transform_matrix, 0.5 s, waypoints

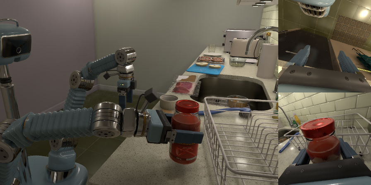R 727 -148 1033, 91 39 -17, 39 -92 0, 79. L 425 203 931, 0 0 -100, 0 100 0, 87. Camera 728 -675 1315, -25 91 -33, 96 27 1
right matrix: 0.160 0.393 0.906 0.727 0.069 -0.920 0.387 -0.148 0.985 0.000 -0.174 1.033; gripper: 0.079
left matrix: -1.000 0.000 -0.003 0.425 0.000 1.000 0.000 0.203 0.003 0.000 -1.000 0.931; gripper: 0.087

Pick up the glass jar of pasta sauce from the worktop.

right matrix: 0.148 0.524 0.839 0.646 0.090 -0.852 0.516 -0.124 0.985 0.000 -0.173 1.043; gripper: 0.069
left matrix: -1.000 -0.001 -0.001 0.425 -0.001 1.000 0.000 0.203 0.001 0.000 -1.000 0.931; gripper: 0.080
